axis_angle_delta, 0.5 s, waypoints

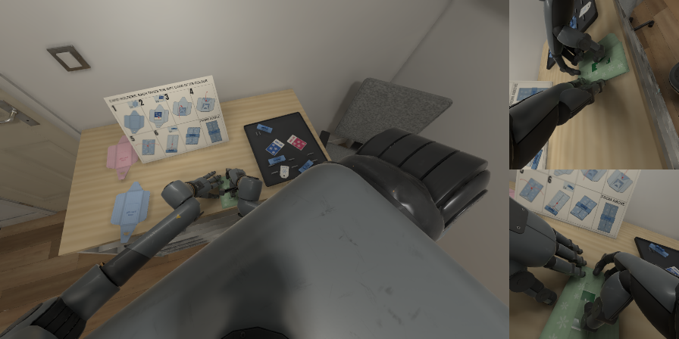R 403 -135 870, 11 31 -94, 88 -47 -5, 35, tips 17 12 111, 27 83 114, 6 44 75, -13 40 66. L 443 -10 874, 26 27 -93, -18 96 23, 48, tips 71 -87 87, 34 -147 92, 6 -157 97, -22 -148 92. Base. Camera 99 -37 1615, 36 -28 -89, -61 -79 0

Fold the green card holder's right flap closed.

right position: -3.6 -5.5 1.3; rotation: -0.60 0.73 0.33 16.2; gripper: 3.3; thumb: 0.0 0.0 0.0; index: 0.0 -0.2 -0.1; middle: 0.0 0.1 0.0; ring: 0.0 0.0 0.0
left position: 0.0 0.1 -0.2; rotation: 0.98 0.06 0.18 1.0; gripper: 4.7; index: 0.0 0.3 0.3; middle: 0.0 0.0 0.0; ring: 0.0 0.0 0.1
base: 0.0 0.0 0.0
